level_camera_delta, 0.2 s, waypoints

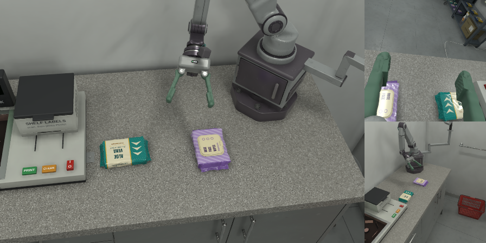R 62 797 736, -8 47 -88, -100 -5 6, 100. Camera 1953, 4 77 64, 100 -5 0

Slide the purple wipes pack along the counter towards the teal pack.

R519553494513492499500
